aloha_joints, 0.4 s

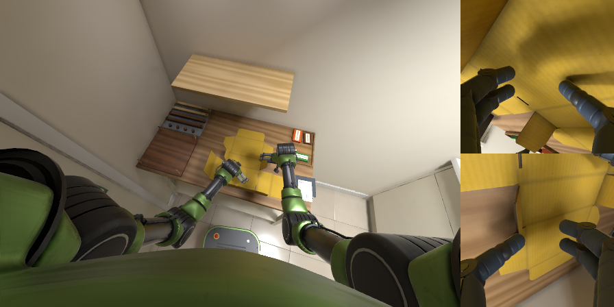R joints -4 9 77 -11 -75 -76, 567 -144 88, 25 49 -83, -1 86 51, 38, tips 0 -22 143, 12 33 147, -12 33 146. L joints -26 2 74 -16 -48 -102, 472 -15 29, 0 -47 -88, 81 51 -27, 49, tips 0 33 145, 12 -33 146, -12 -33 146. Torso joints 844. Base. Head 8 61. Camera 90 8 982, 48 7 -87, 14 -99 0
[-0.461, 0.038, 1.291, -0.281, -0.833, -1.782, 0.39, 0.000, 0.033, 0.145, 0.012, -0.033, 0.146, -0.012, -0.033, 0.146, -0.066, 0.155, 1.342, -0.197, -1.313, -1.328, 0.30, 0.000, -0.022, 0.143, 0.012, 0.033, 0.147, -0.012, 0.033, 0.146, 0.844, 0.000, 0.000, 0.000, 0.137, 1.065]

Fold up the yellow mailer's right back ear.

[-0.450, 0.058, 1.233, -0.234, -0.824, -1.815, 0.56, 0.000, 0.054, 0.147, 0.012, -0.032, 0.146, -0.012, -0.033, 0.147, -0.027, 0.180, 1.203, -0.286, -1.226, -1.315, 0.40, 0.000, -0.035, 0.146, 0.012, 0.033, 0.147, -0.012, 0.033, 0.146, 0.842, 0.000, 0.000, 0.000, 0.137, 1.065]
